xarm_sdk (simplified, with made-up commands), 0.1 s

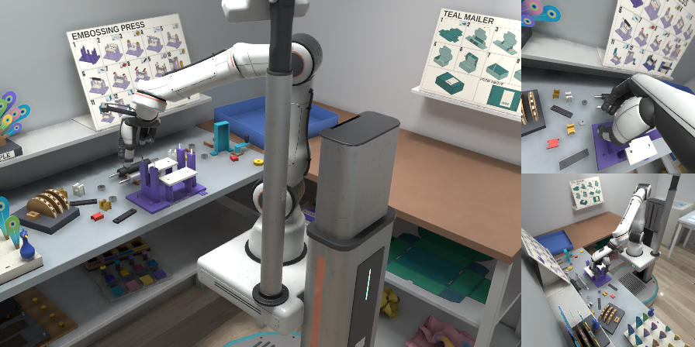R 551 128 158, 16 15 -98, 85 -53 5, 36, tips 22 37 177, 34 94 178, 9 95 178, -14 57 94, -31 56 85. Base. Camera -752 971 889, 60 -66 -46, -73 -68 2
arm.set_servo_cartesian([550.5, 128.0, 158.4, 176.9, -12.3, 58.5])
arm.set_gripper_position(223)
arm.move_thumb(21.6, 37.3, 176.7)
arm.move_index(33.8, 94.2, 178.1)
arm.move_middle(8.5, 94.6, 177.6)
arm.move_ring(-14.1, 57.1, 93.7)
arm.move_little(-30.5, 55.5, 84.9)
base.move(0.0, 0.0, 0.0)

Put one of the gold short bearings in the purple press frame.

arm.set_servo_cartesian([548.7, 145.4, 150.8, 176.4, -13.8, 49.6])
arm.set_gripper_position(192)
arm.move_thumb(21.5, 40.0, 176.2)
arm.move_index(33.8, 91.3, 177.6)
arm.move_middle(8.5, 92.2, 177.1)
arm.move_little(-30.2, 55.5, 85.0)
